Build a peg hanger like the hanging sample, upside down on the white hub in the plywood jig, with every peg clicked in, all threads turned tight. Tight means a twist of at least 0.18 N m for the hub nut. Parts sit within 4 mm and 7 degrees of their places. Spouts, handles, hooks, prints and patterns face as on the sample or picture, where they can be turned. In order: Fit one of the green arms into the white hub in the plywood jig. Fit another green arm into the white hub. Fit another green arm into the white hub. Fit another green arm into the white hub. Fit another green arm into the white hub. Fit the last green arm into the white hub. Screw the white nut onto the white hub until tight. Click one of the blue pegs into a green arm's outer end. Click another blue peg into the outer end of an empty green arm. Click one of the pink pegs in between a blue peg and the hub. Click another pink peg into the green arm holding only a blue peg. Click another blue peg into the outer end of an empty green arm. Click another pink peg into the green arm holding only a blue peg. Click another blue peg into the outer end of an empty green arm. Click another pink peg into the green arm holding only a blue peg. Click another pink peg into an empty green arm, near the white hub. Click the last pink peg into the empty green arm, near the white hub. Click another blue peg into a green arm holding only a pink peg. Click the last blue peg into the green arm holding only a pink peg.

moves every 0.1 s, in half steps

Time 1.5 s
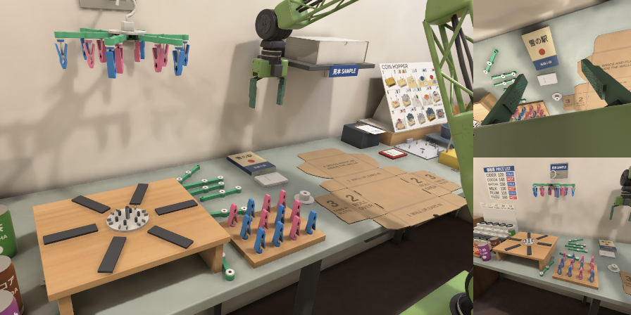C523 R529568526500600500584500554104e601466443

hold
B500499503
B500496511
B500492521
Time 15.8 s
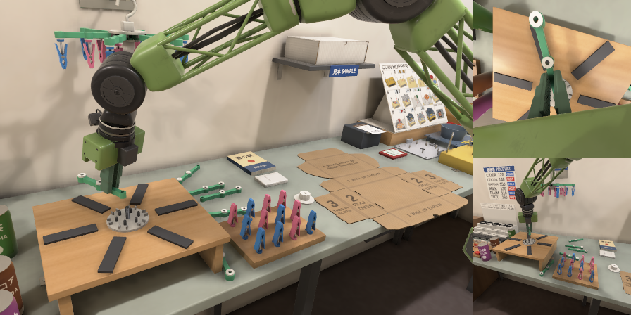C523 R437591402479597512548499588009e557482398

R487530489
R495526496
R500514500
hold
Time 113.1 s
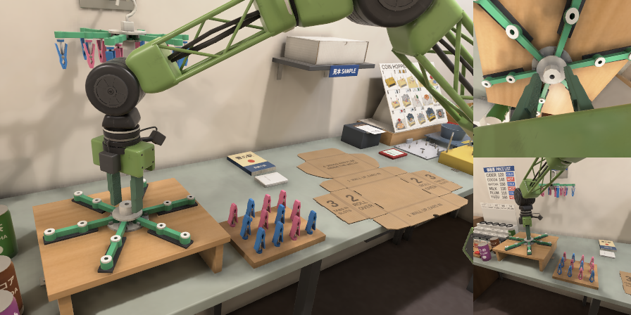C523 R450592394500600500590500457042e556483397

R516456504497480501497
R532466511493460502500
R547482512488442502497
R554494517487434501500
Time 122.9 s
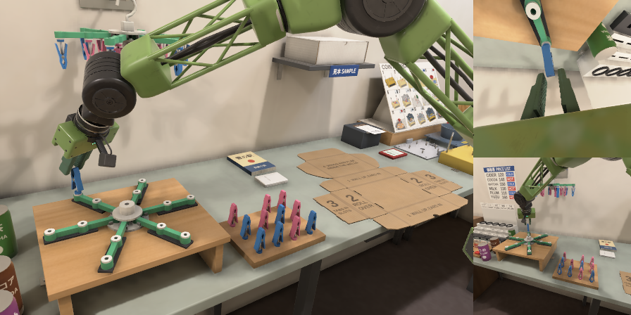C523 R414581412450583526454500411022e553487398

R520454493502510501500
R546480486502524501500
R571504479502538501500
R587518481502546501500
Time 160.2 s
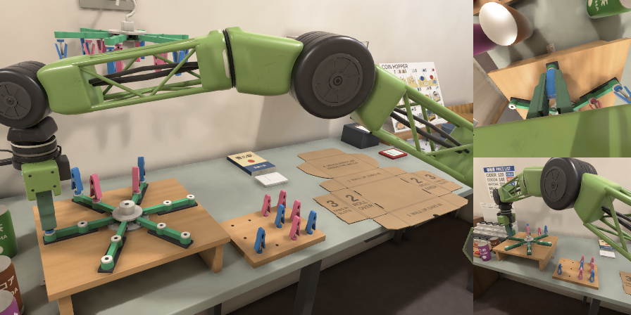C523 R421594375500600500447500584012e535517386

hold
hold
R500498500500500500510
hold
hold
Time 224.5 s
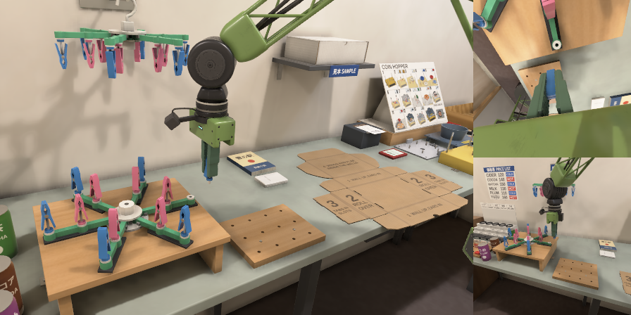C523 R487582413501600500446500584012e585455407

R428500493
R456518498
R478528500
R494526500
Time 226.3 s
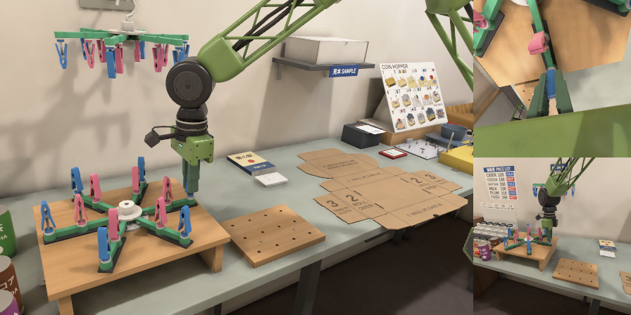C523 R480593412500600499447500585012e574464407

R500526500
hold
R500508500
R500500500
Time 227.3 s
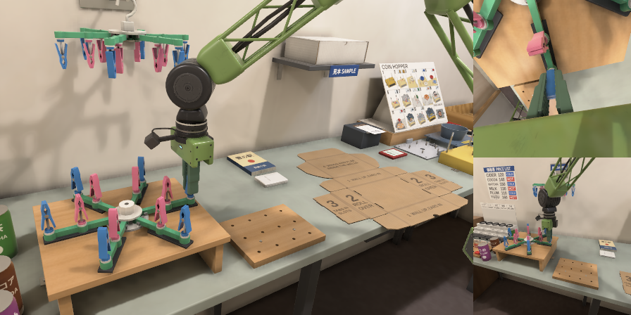C523 R480594412500600500447500585012e574464407

hold
hold
hold
hold
R500488500
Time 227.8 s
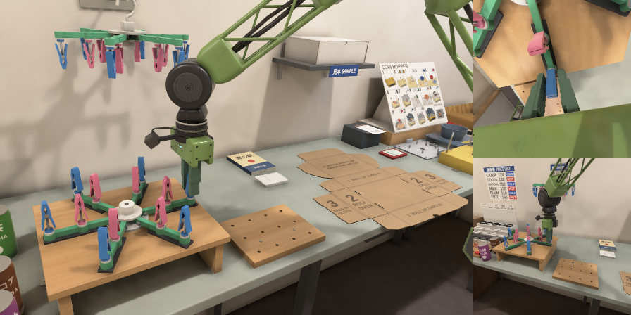C523 R480593412500600500447500585022e574464407

R500472500
R500450500
R502436501500500500512
R509420506
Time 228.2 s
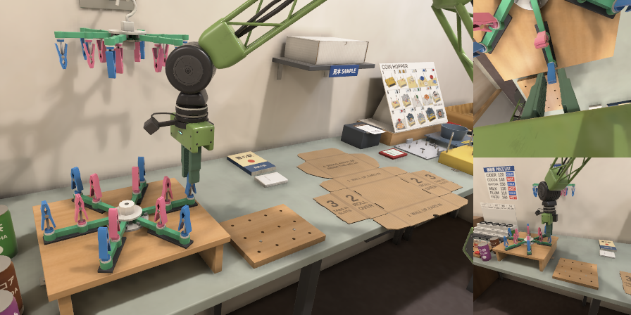C523 R480584412500600500447500585026e578460407

R519412512500500500538
R536404523
R549400533500500500539
R551414533
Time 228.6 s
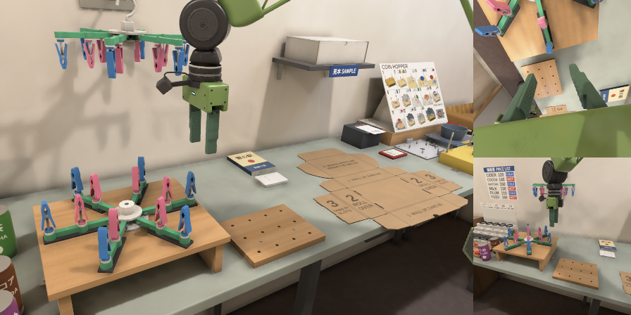C523 R487564417500600500447500585068e591451409

R545438528
R531472521
R519498512
R507518505
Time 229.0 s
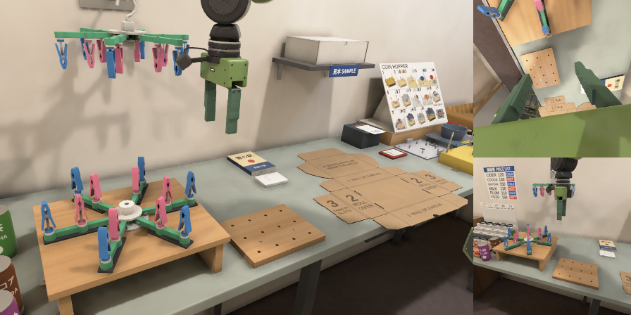C523 R494556421500600500447500585080e599445410

R501524503
R502518501
hold
hold
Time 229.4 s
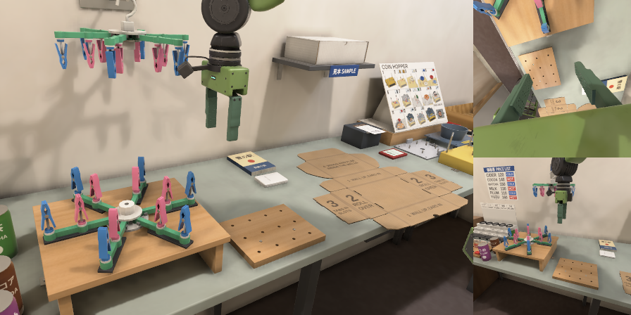C523 R495559422500600500447500585080e598446411

R497500501
hold
R500500500
hold
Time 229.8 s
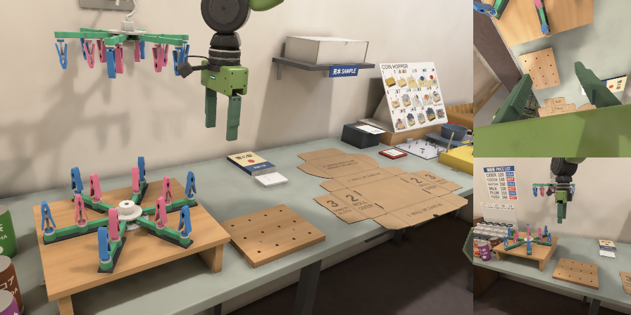C523 R494559422500600500447500585080e598446411

hold
hold
hold
hold
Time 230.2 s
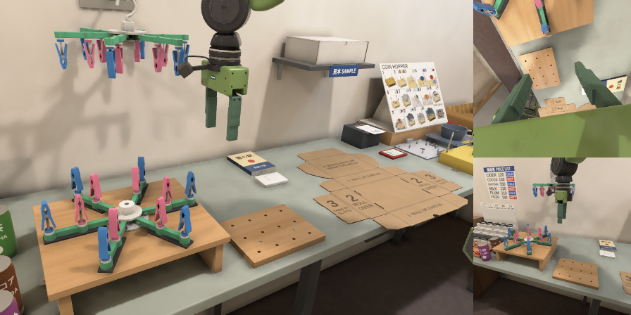C523 R494559422500600500447500585080e598446411

hold
hold
hold
hold
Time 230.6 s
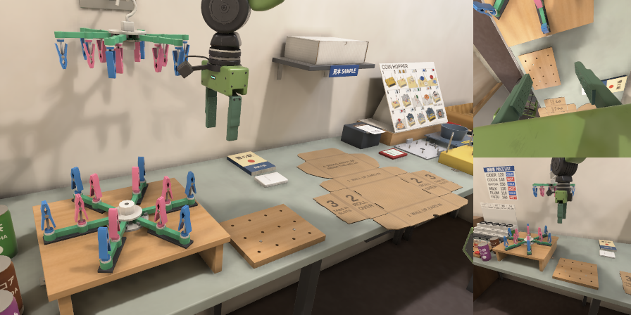C523 R494559422500600500447500585080e598446411

done
